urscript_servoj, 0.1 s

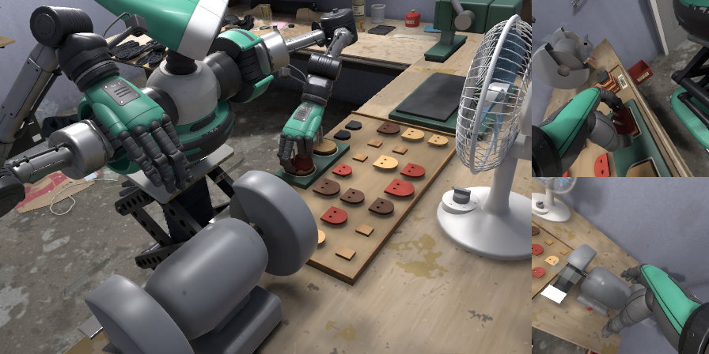R joints 144 78 -77 109 -84 105 -149, 420 -347 290, -1 0 -100, 100 0 -1, 96, tips 15 -12 123, 21 106 124, 4 106 125, -13 107 122, -28 104 102. L joints 119 61 -93 131 116 -57 -24, 367 56 52, -1 -2 -100, -1 100 -2, 49, tips 15 -13 124, 24 -77 125, 6 -78 125, -10 -43 56, -22 -41 51. Torso joints 157. Base. Camera 919 -663 637, -56 61 -57, 78 62 -11
servoj([2.5121, 1.3697, -1.3478, 1.9017, -1.4658, 1.8322, -2.5956]) # right
rq_move(0) # right
set_thumb([0.015, -0.012, 0.123]) # right
set_index([0.021, 0.106, 0.124]) # right
set_middle([0.004, 0.106, 0.125]) # right
set_ring([-0.013, 0.107, 0.122]) # right
set_little([-0.028, 0.104, 0.102]) # right
servoj([2.0685, 1.0620, -1.6312, 2.2803, 2.0263, -0.9945, -0.4133]) # left
rq_move(124) # left
set_thumb([0.015, -0.013, 0.124]) # left
set_index([0.024, -0.077, 0.125]) # left
set_middle([0.006, -0.078, 0.125]) # left
set_ring([-0.010, -0.043, 0.056]) # left
set_little([-0.022, -0.041, 0.051]) # left
set_torso([0.157])
set_base([0.000, 0.000, 0.0000])

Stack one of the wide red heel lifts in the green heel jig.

servoj([2.0682, 1.0618, -1.6318, 2.2806, 2.0246, -0.9938, -0.4124]) # left
rq_move(162) # left
set_thumb([0.016, -0.024, 0.123]) # left
set_index([0.024, -0.071, 0.124]) # left
set_middle([0.006, -0.072, 0.123]) # left
set_ring([-0.010, -0.042, 0.056]) # left
set_little([-0.021, -0.041, 0.051]) # left
